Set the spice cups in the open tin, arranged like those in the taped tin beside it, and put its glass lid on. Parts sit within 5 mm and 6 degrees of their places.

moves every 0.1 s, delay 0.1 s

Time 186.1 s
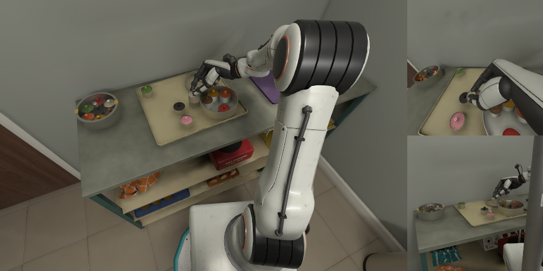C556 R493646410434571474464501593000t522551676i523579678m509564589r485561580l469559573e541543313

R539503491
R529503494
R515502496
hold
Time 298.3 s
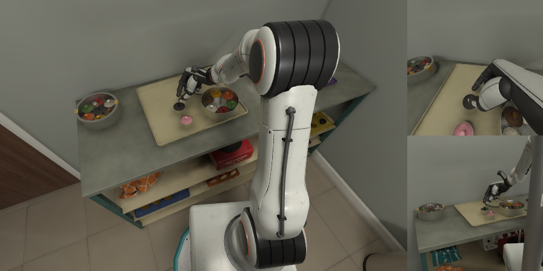C556 R472659411446582481469502595006t522547677i522586678m509561605r486557593l470556585e531543313

R497513493
R499514496
R500512498
R500508499
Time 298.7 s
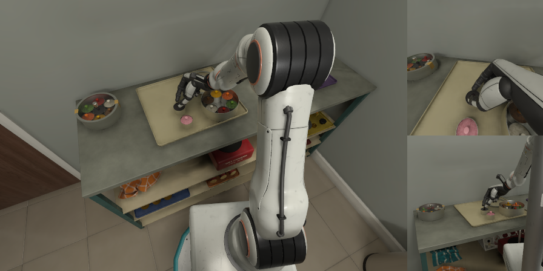C556 R471664409446582481469502595006t522547677i522586678m509561605r486557593l470556585e530545315

hold
R501500499
hold
Rt499505500i500496501
hold
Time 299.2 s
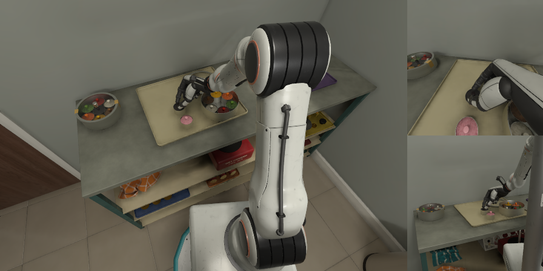C556 R471666409446582481469502595005t523547677i522586678m509561605r486557593l470556585e530545315

Rt499506500i501494500
Rt499501499i501492499
Rt499503499i500497499
Rt499507498i501493498m500500499r500501499l500500499
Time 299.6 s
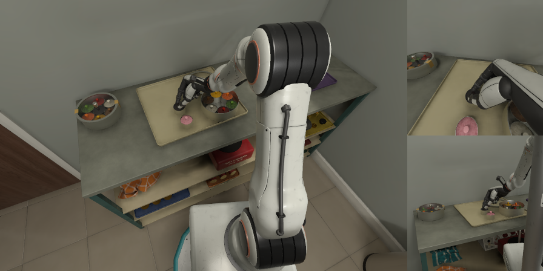C556 R471666409446582481469502595000t523550677i523581679m509562605r486557593l470556585e530545315

Rt500513496i502490496m500500495r500500496l500500496
Rt500515495i502487495l501500496
Rm500500495r500500496l501501496
Rt500513496m500500495r500500496l501501496
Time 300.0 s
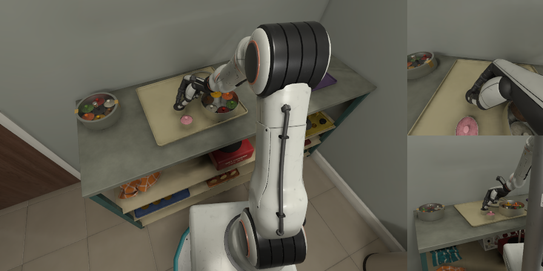C556 R471666409446582481469502595000t523552676i523580678m509562600r486557589l470556580e530545315

Rr500500496
Rm500500496r499501496l500501497
Rm500500496r499501496l500501497
R501498499
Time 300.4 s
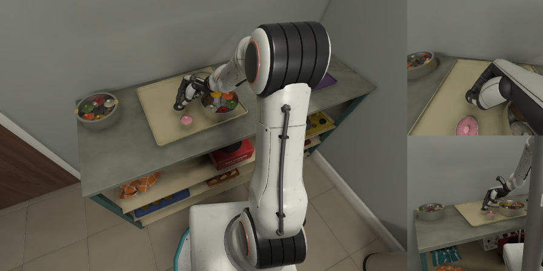C556 R471666409446582481469502595000t523552677i523580678m509562595r486557584l470557577e530545315

R501496499m500500496r500501497l500501497
R500493499t500511497i502489497m500501496l500501497
R500490499t500507498i501493498r500502498
R501492499t500506498i501494498m500501499r499502499
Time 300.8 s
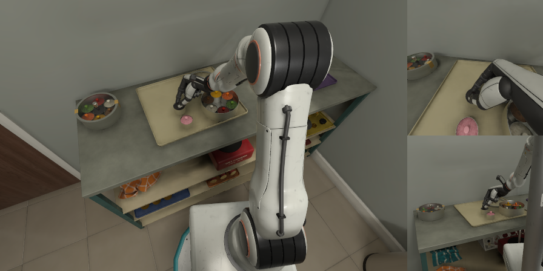C556 R471664409446582481469502595000t522552677i523581678m509563590r486558581l469559573e530545314

R501495499t500507498i501493498m500500501r499502500l501500501
Rt500509498i501492498
Rt501510497i502490497m500500499r500501500
Rt501511497i502489496r500501499l500500499
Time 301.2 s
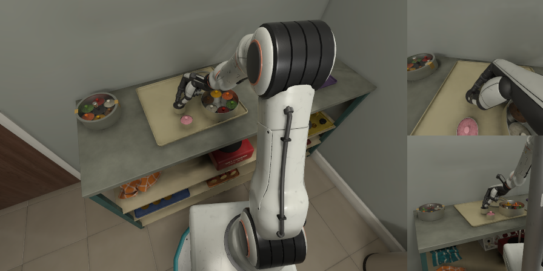C556 R471663409446582481469502595000t522552677i523581679m509563591r486560581l469559573e530544313

R501494500t501513496i502487495m500501499
R501487500i502487496
R501478499m500500499r500501499
R502470499t502513496i502487496
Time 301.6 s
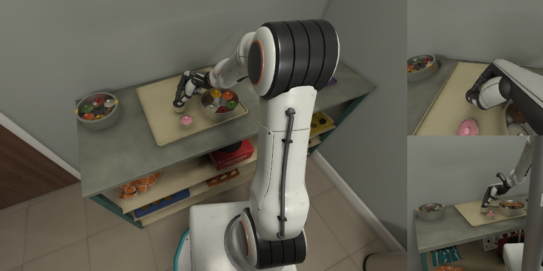C556 R471658409446582481469502595000t522552677i523581679m510564589r486561580l469559572e531542311

R508465500
R519465501500501500500
R531473502500503500500
R539485503499504500500
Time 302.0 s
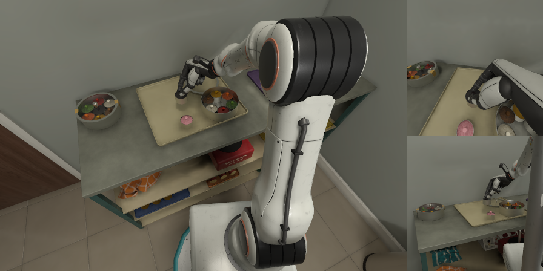C556 R479644410445582483471501596000t522552677i523581679m510564589r486561580l469559572e534538303

R543495504499505500500
R546499504500506501500
R545500504500506500500
R545501504499506500500
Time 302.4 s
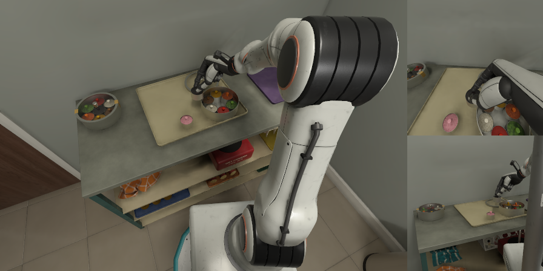C556 R498643412443582487480501598000t522552677i523581679m510564589r486561580l469559572e539537301

R544504504500506500500
R541506503500505499500
R534507502500503499500
R527507502500502500500
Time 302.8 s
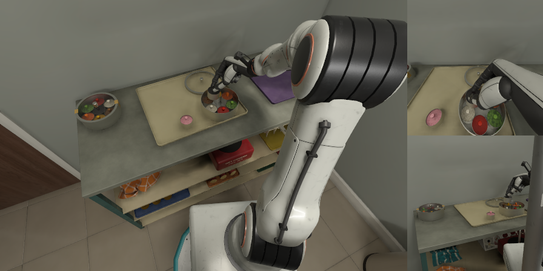C556 R515645415443582491487501599000t522552677i523581679m510564589r486561580l469559572e543538302

R517506501500502500500
R507502500
R501500499500500499500
hold
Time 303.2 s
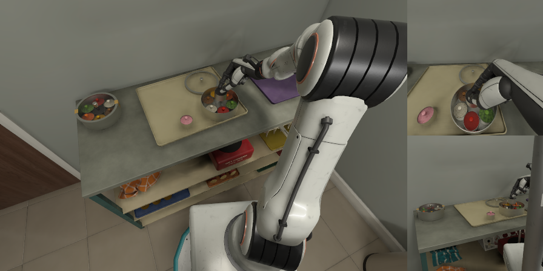C556 R520647415443581492489502599000t522552677i523581679m510564589r486561580l469559572e545539304

hold
hold
R500502499
R500507500
R500510500
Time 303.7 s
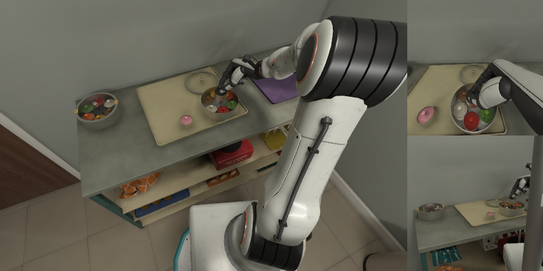C556 R520648415443582492489502599000t522552677i523581679m510564589r486561580l469559572e545539304

R500511500
R500509499
R500506499
hold
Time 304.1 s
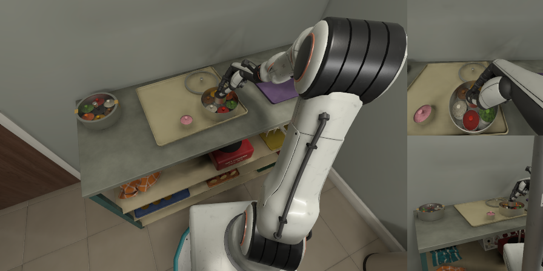C556 R519653415443582492489502599000t522552677i523581679m510564589r486561580l469559572e546540307

hold
Rt503513496
hold
hold
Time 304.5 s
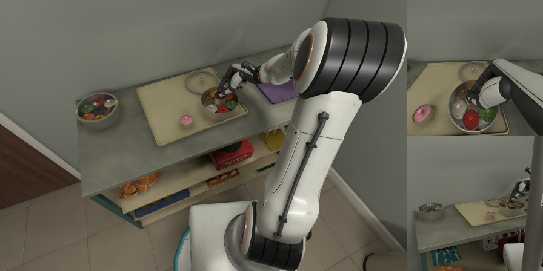C556 R519654415443582492489502599000t523552677i523580679m510564589r486561580l469559572e546541307

R501501499
R501503499
R501504499
R500505499
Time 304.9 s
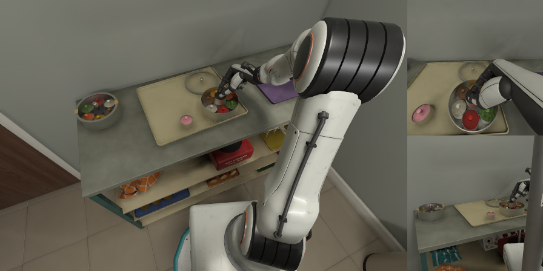C556 R520655415443582492489502599000t523552677i523580679m510564589r486561580l469559572e546541308

R500505499
R500505499
hold
hold
